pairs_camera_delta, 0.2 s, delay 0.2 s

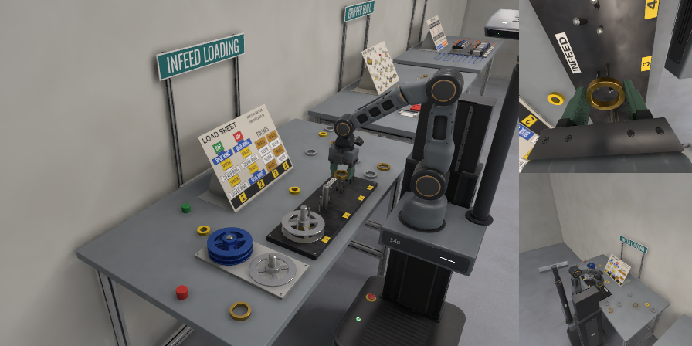R 307 -1 1500, 2 88 48, 82 26 -51, 54. Base. Camera 824, -1 -88 -48

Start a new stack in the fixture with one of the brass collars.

position x=+1 y=+31 z=+17 grip=-13 | base forward=+0 left=+0 turn_left=+0.0
